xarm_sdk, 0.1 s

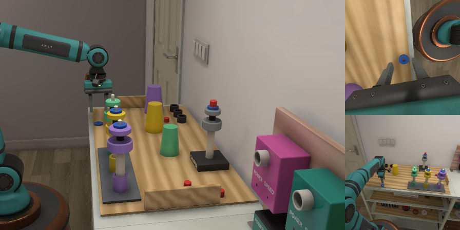R 386 220 907, 1 -1 -100, -80 -59 0, 50. Base. Camera 1163 -1150 1436, -29 90 -33, 95 32 4
arm.set_servo_cartesian([386.0, 219.5, 907.3, 179.9, -0.6, -53.5])
arm.set_gripper_position(386)
base.move(0.0, 0.0, 0.0)

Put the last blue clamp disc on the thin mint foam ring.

arm.set_servo_cartesian([374.7, 234.9, 877.1, 180.1, 0.0, -53.5])
base.move(-0.1, 0.2, 0.0)
